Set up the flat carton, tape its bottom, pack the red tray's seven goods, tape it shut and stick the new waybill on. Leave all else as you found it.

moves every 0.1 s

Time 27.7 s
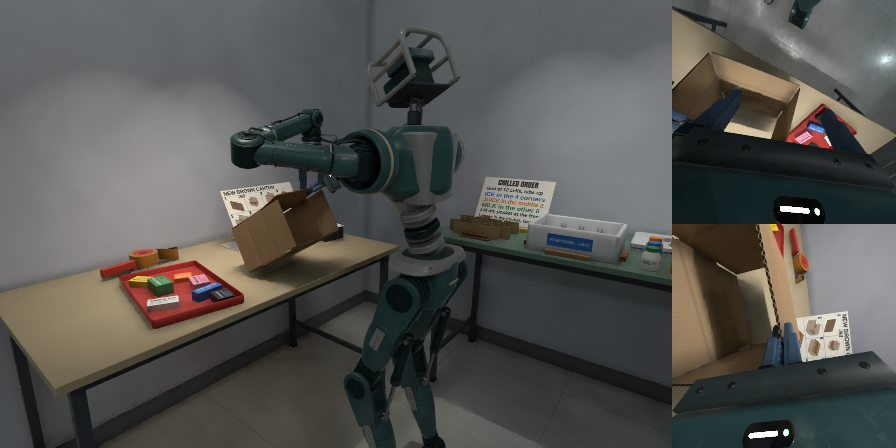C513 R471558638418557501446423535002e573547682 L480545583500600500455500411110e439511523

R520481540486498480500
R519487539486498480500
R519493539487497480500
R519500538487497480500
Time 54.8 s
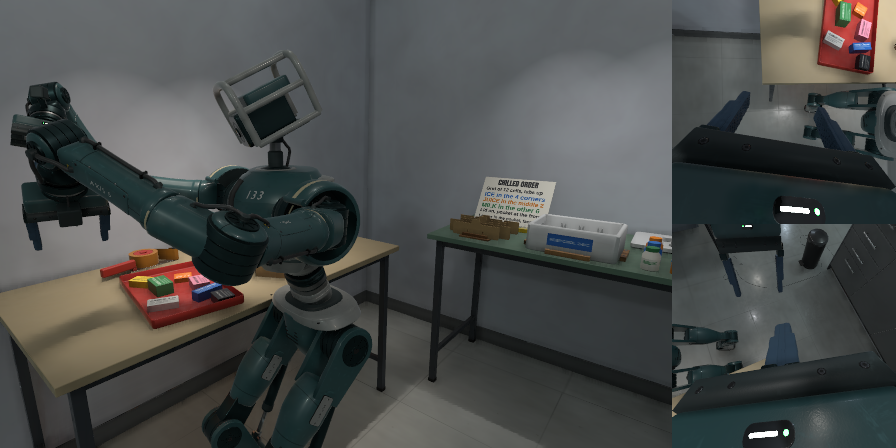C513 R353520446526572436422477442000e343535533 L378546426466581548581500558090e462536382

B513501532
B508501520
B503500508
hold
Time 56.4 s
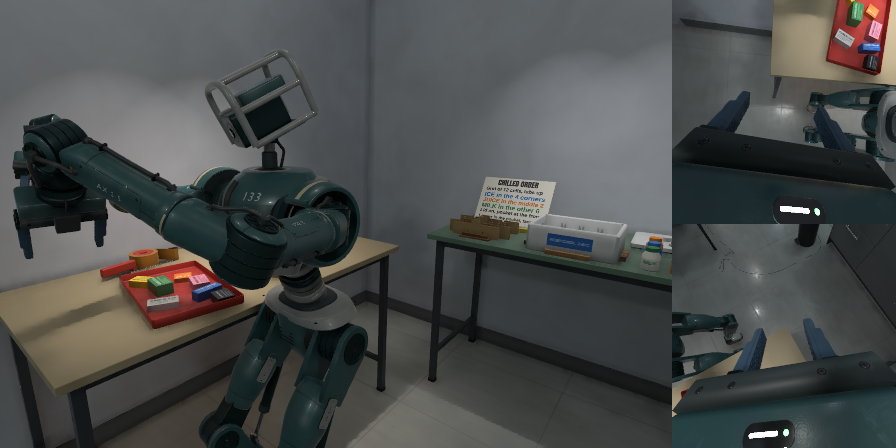C513 R336541469522576439413487452053e340548557 L381546418463581546577500563090e467536380

R473531550506511496500
R472530550506510496500
R472529550507510496500
R472528551507511497500
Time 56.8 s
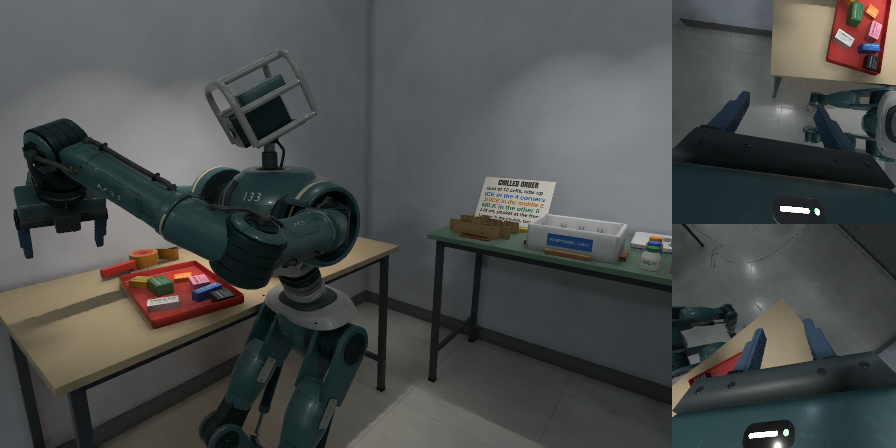C513 R325554491518580443406496465053e348549577 L381546418463581546577500563090e467536380

R471527552507511497500
R471527552508511497500
R471527552508511498500
R472526553508511498500
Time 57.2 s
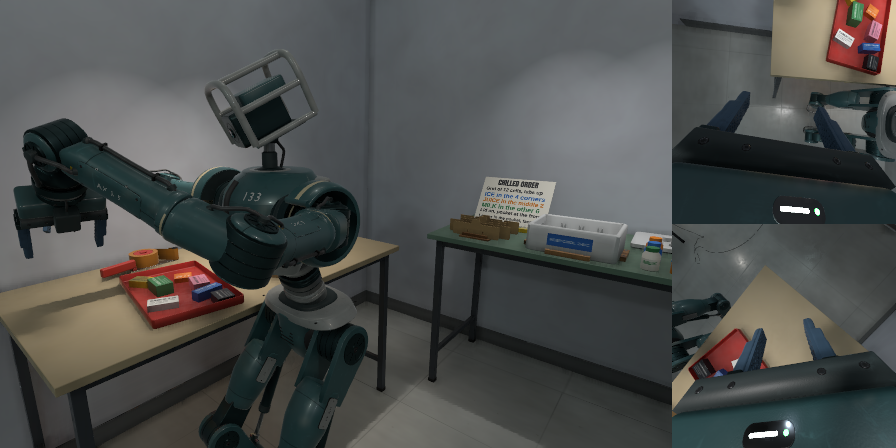C513 R313565513513585449402503481053e358545589 L381546418463581546577500563090e467536380

R474526553507511498500
R475527554507511498500
R477527554507511499500
R479527556507511499500
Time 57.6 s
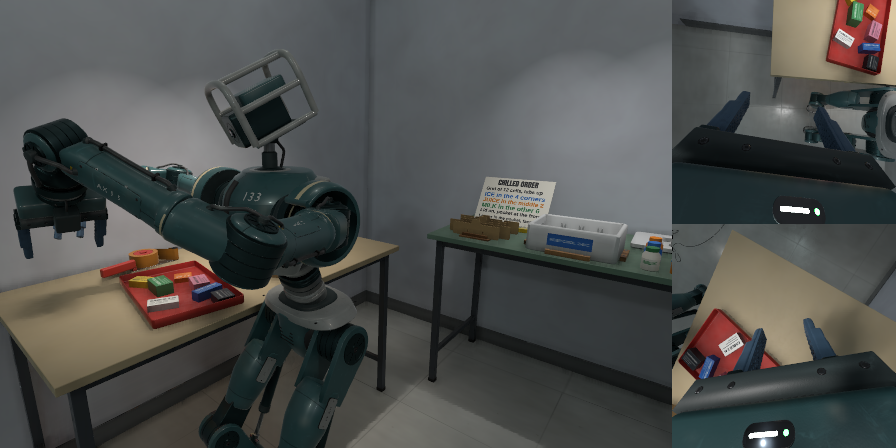C513 R303577536508589456400507498053e364540595 L381546418463581546577500563090e467536380

R481526556506512499500
R483526557506513499500e509495507
R485526557506513500500e508497506
R487526558505513501500
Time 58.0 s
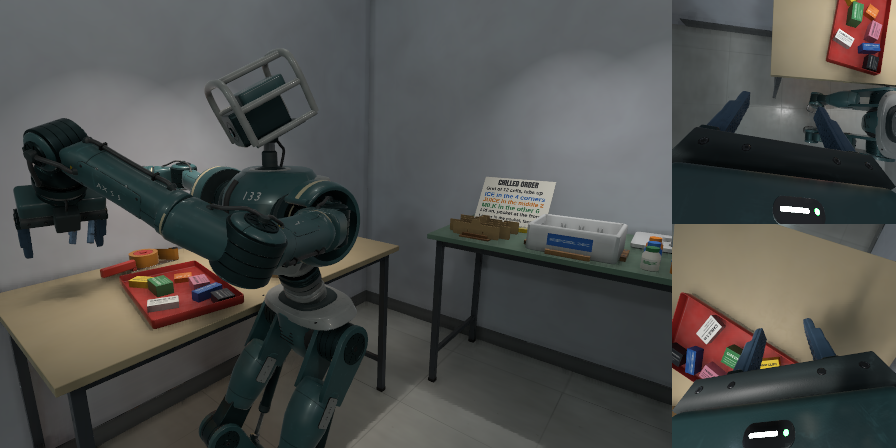C513 R296588560502593462402508516053e368537598 L381546418463581546577500564090e468536380

R488526559505514501500
R489524559504514502500
R490523559504514503500
R491523561505514504500
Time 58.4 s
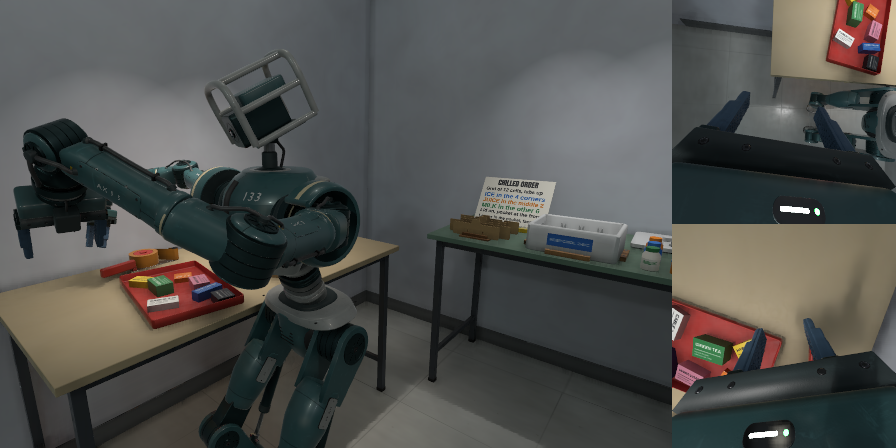C513 R291598586492595468407505536053e370536599 L381546418463581546577500563090e467536380

R493522561506514505500
R496521560506514505500
R498519557505513505500
R499515545505510504500
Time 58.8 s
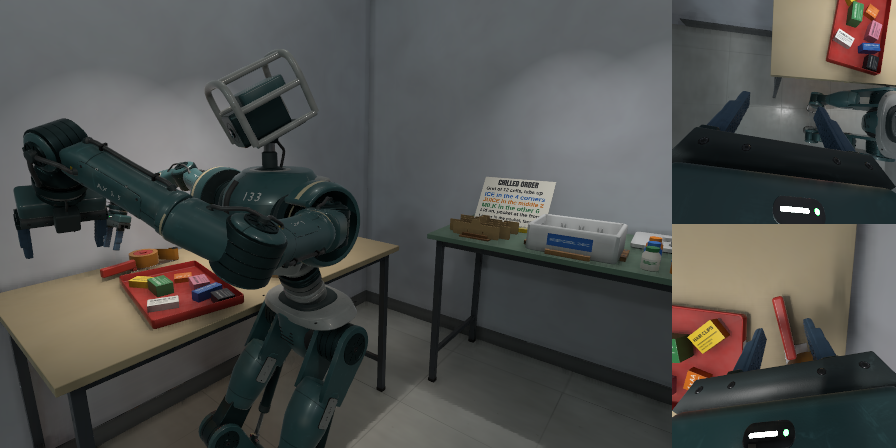C513 R290607611481596478416495554053e370538599 L381546418463581546577500563090e467536380

R500510530504507503500
R500504514
R500501504
hold
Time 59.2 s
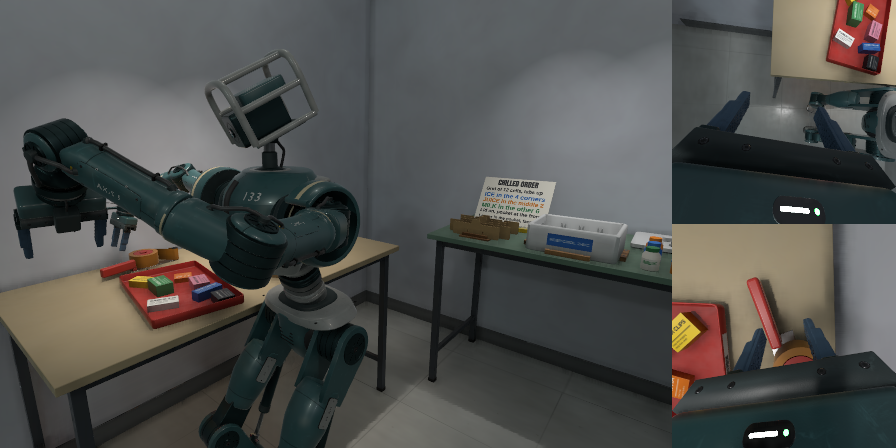C513 R290610619477596483420491559053e369539599 L381546418463581546577500563090e467536380

hold
hold
hold
R501500500
R502500501
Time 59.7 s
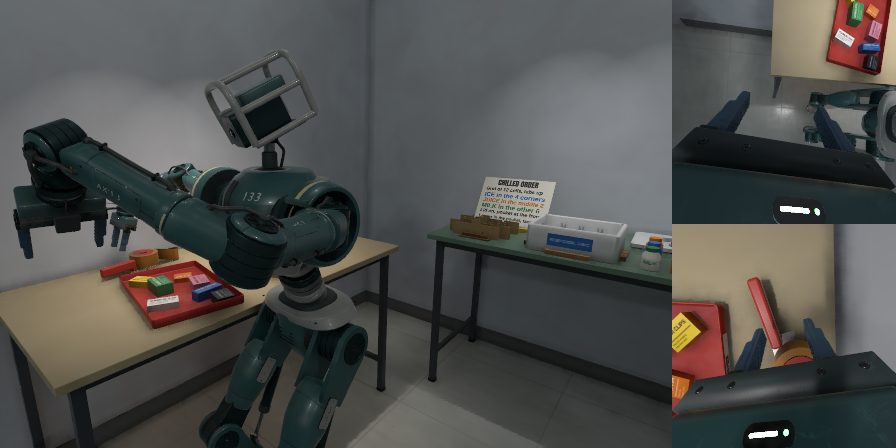C513 R290610619477596483420491559053e369539599 L381546418463581546577500563090e467536380

hold
hold
hold
R504507498500498499507
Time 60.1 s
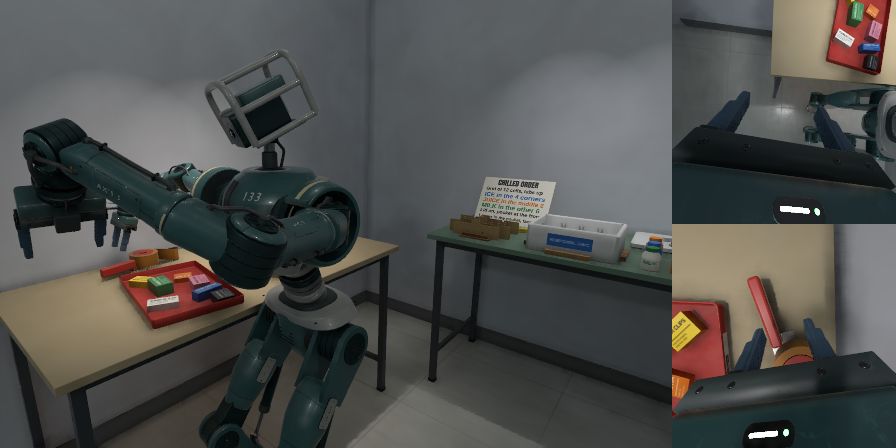C513 R290610619477596483420491559054e370539599 L381546418463581546577500563090e467536380

R509515495499495498500
R512525494499493498500
R512532494499493498500
R507533496499495499500
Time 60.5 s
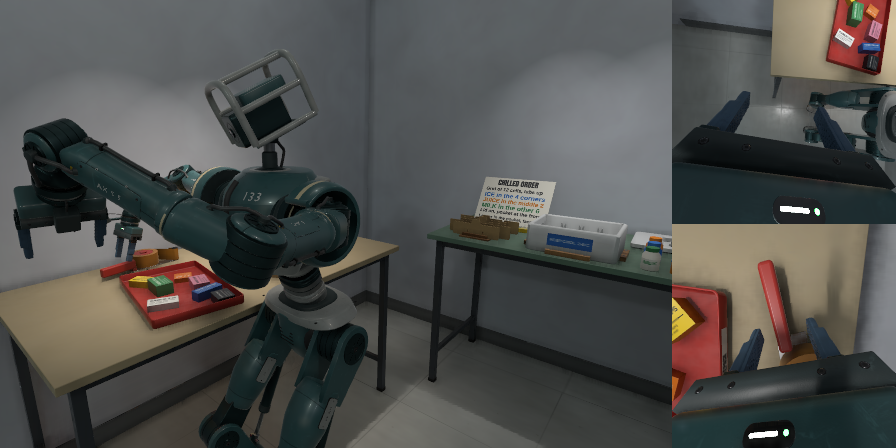C513 R295622617482596479414495551060e369541599 L381546418463581546577500563090e467536380

R502530499
R500522500
R500514500
R500507501
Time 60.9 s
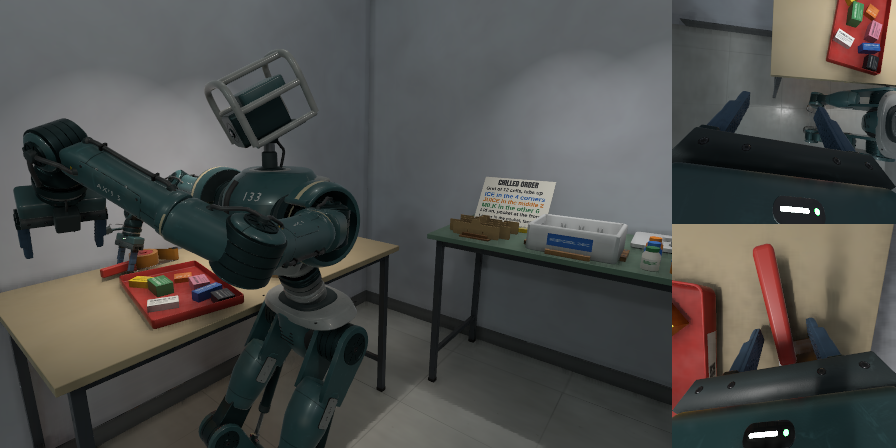C513 R295630617482596478414495550060e365545596 L381546418463581546577500563090e467536380

hold
R500500500
hold
R501500500500500500460
R500500500500500500460
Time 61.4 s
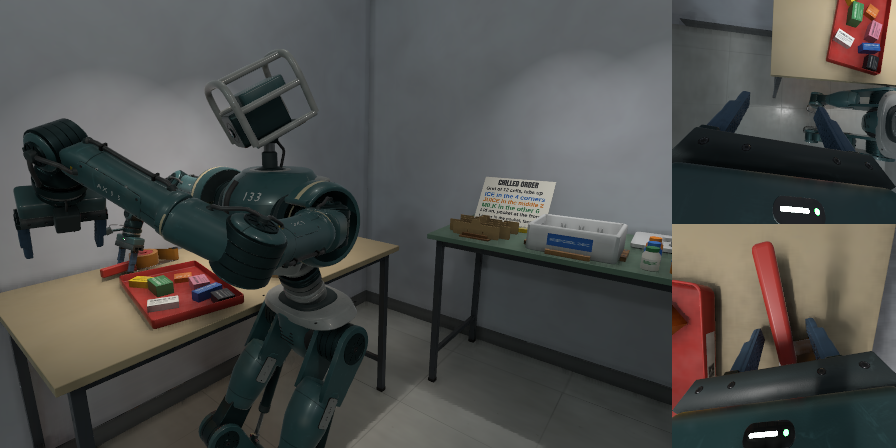C513 R295630617482596479414495550054e365545596 L381546418463581546577500563090e467536380

R500500500500500500460
R500500500500500500460
R500500500500500500460
hold
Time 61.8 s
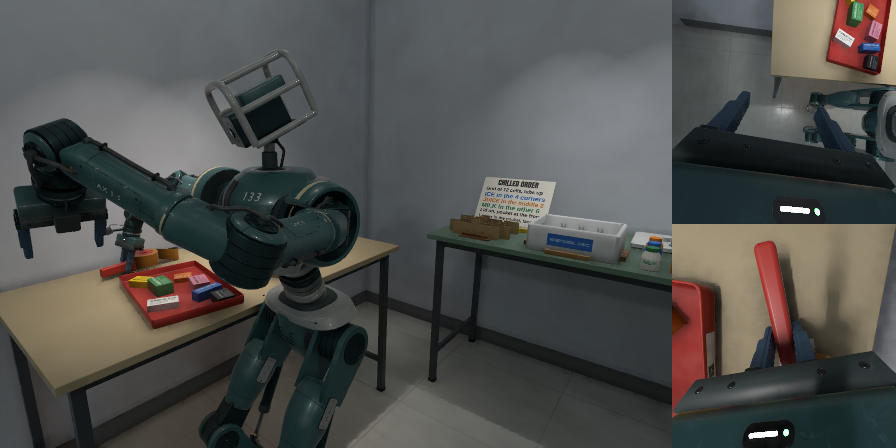C513 R295630617482596479414495551022e365545596 L381546418463581546577500563090e467536380

hold
hold
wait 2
R500499500
R500493500
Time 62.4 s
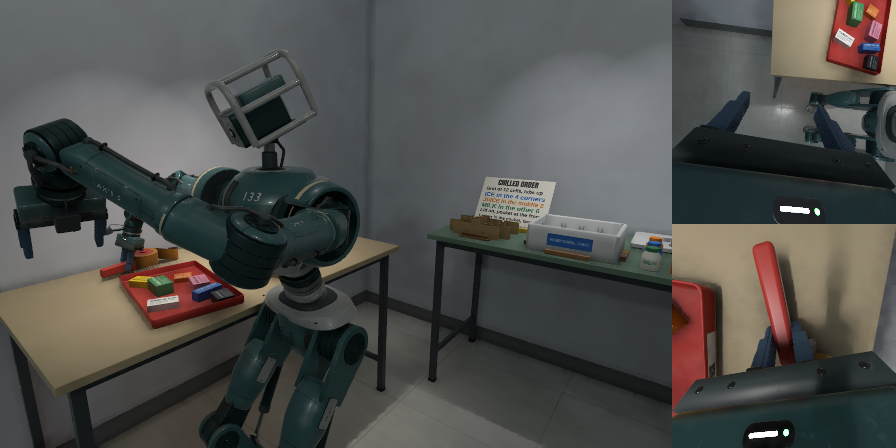C513 R296630616482596478414495550022e365545596 L381546418463581545577500563090e467536380

R500483501
R500467502
R501452501
R501441501
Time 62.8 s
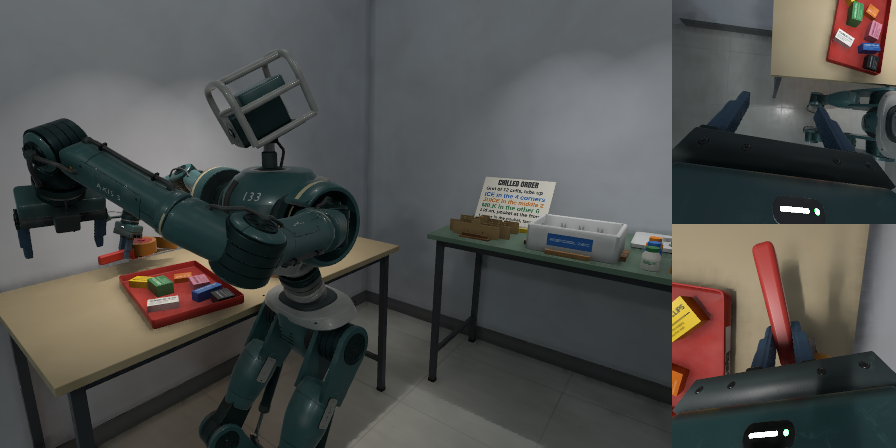C513 R295615617482596479414495551022e370540600 L381546418463581545577500563090e467536380

R501436501
R501435500
R501435499
R500435499500500500500
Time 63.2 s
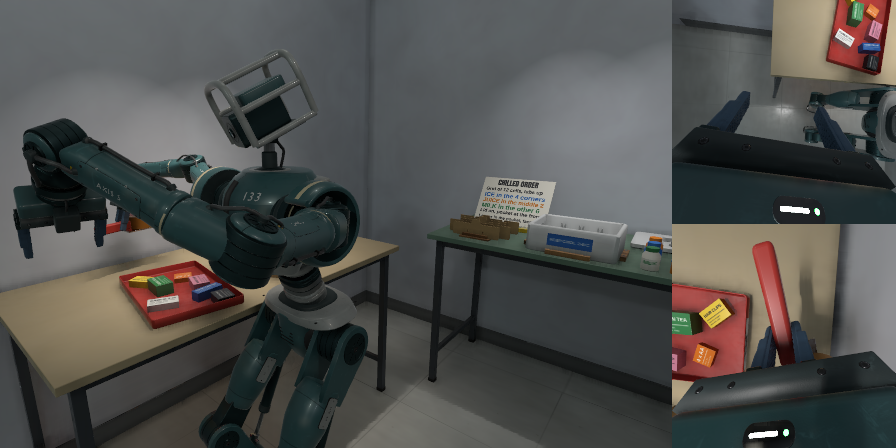C513 R296587617482596479414495551022e376532602 L381546418463581545577500563090e467536380

R500435500e497482494
R500435500e492481490
R500438499e489481486
R500452499e488484486
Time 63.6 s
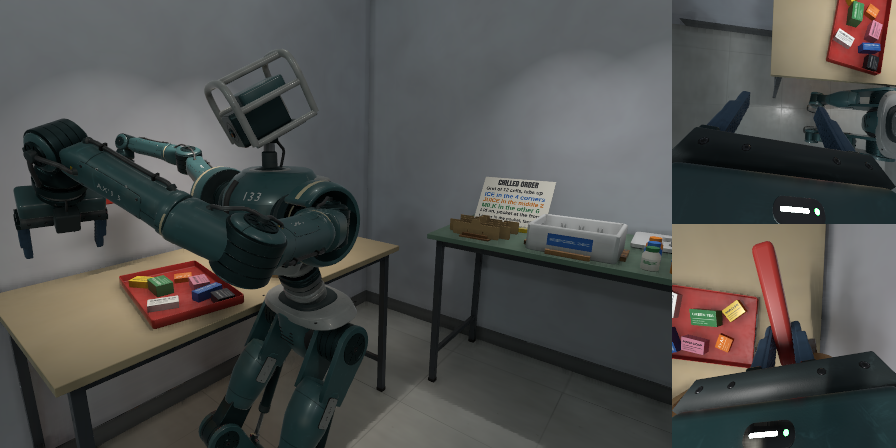C513 R296561617482596479414495551022e373524598 L381546418463581545577500563090e467536380

R500468499
R499484499
R500494500500500500500
R500499500
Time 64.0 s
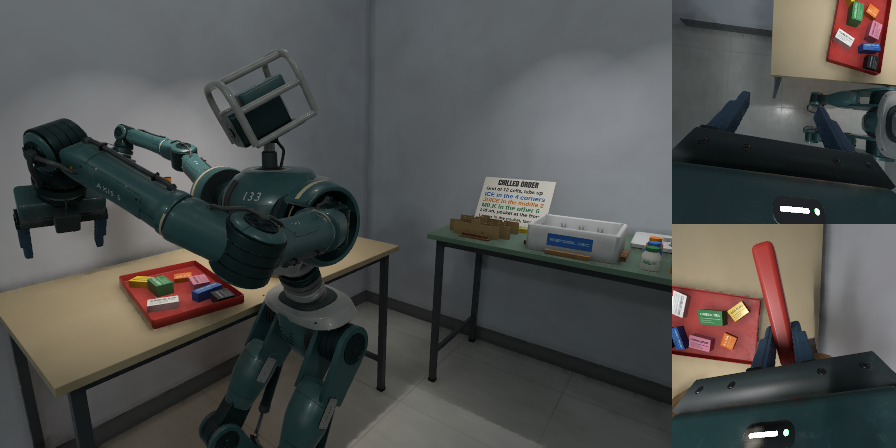C513 R295555617482596478414495551022e370521595 L381546418463581545577500563090e467536380

R500499500501500500500
hold
R501498500502500500500
hold
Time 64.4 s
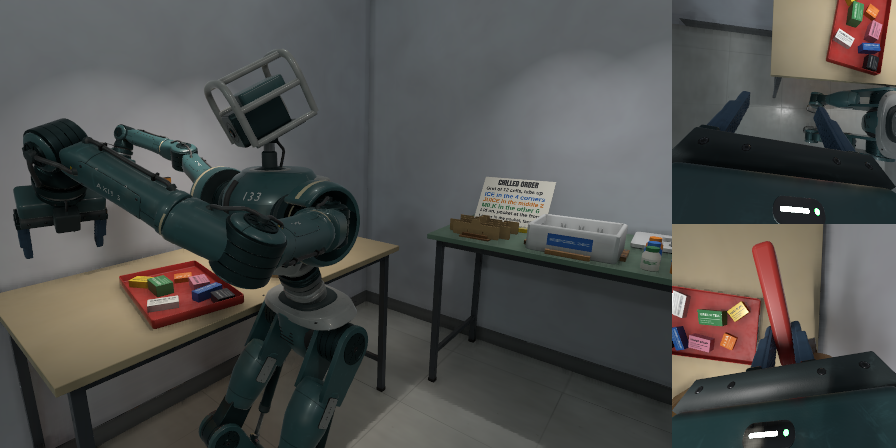C513 R295555617481596478414495551022e370521595 L381546418463581545577500563090e467536380

hold
B499500499
B497500493
B493500483
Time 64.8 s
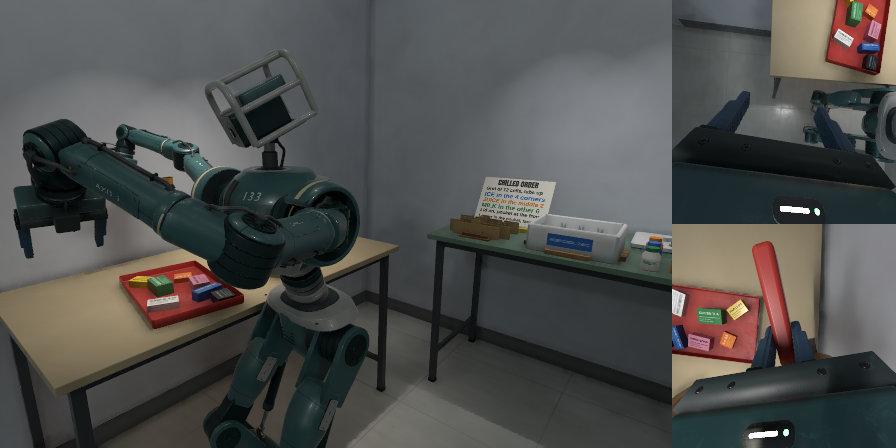C513 R297555619481596479415495552022e372521596 L380546419464581546578500562090e467536380

B487500470
B482500458
B477500447
B473500438
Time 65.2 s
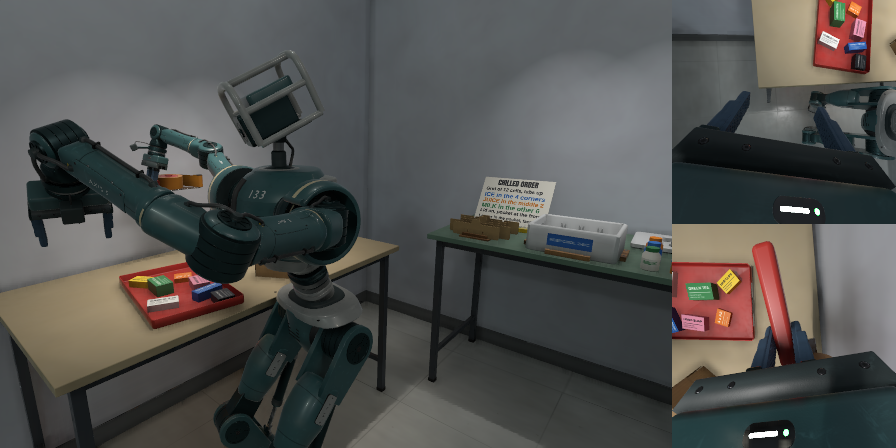C513 R320556646479596482422495563022e388521611 L376546436470581551586499551090e458536385

B470500431
B468500426
B467501423
B466501422
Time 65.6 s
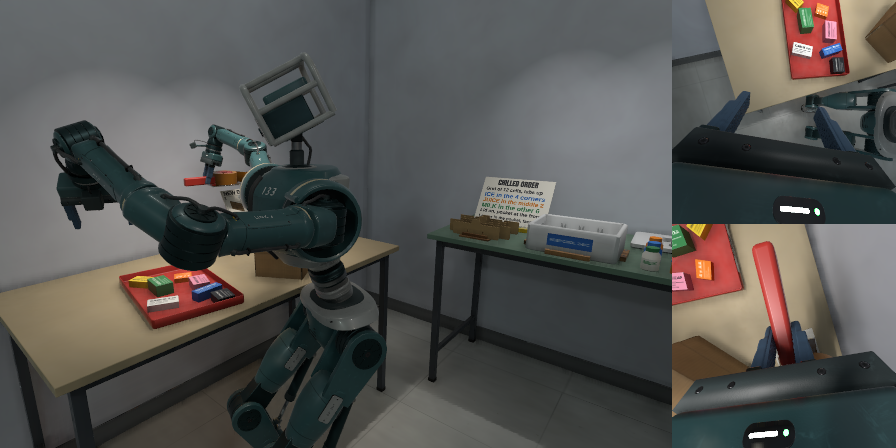C513 R366556683475596486438495578022e424521633 L374546466482581556595500531090e443536398

B467501423
B468501426
B471501430
B474500438
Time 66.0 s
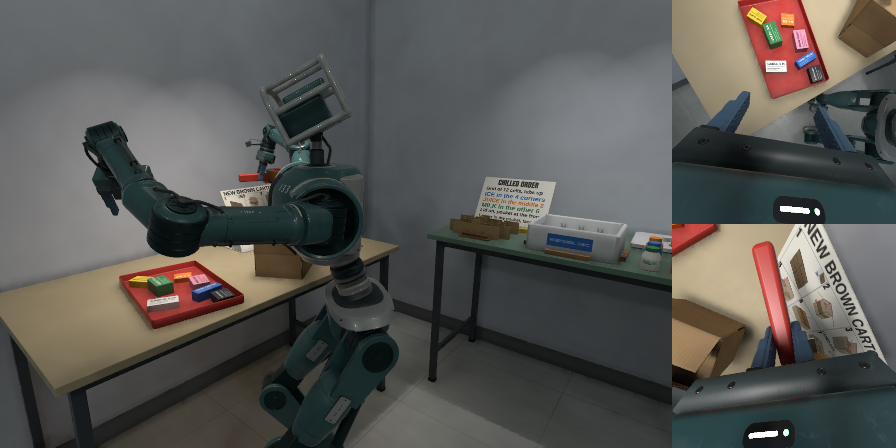C513 R417555708472596492456495590022e464521647 L379546495494581558599500510090e431536413

B477500447
B482500458
B487500469
B492500482
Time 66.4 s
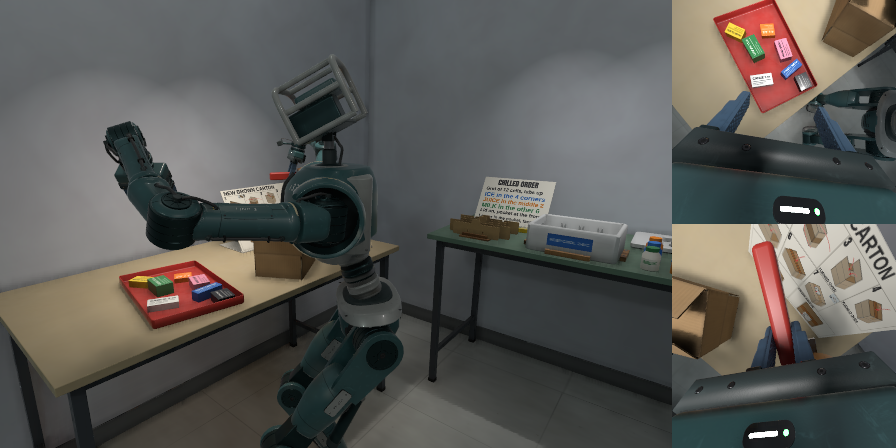C513 R447555716472596496467495594022e489521651 L384546509501581559600500499090e425536424

B497499492
B498498492
B495494481
B490491468
